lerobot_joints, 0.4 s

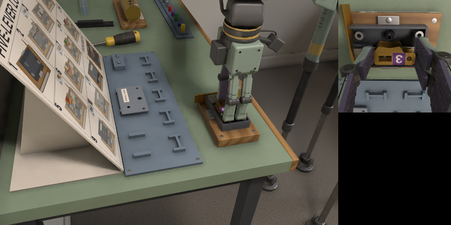R joints 40 107 -82 97 108 -96 76, 726 89 60, 0 0 -100, 31 95 0, 55. Torso joints 586. Camera 1123 472 467, -43 -65 -63, -85 53 3
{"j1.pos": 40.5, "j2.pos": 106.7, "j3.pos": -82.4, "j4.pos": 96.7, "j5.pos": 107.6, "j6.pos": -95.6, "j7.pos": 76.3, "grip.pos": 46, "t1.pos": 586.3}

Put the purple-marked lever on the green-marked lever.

{"j1.pos": 40.5, "j2.pos": 106.4, "j3.pos": -82.6, "j4.pos": 96.8, "j5.pos": 107.3, "j6.pos": -95.4, "j7.pos": 76.4, "grip.pos": 59, "t1.pos": 586.4}
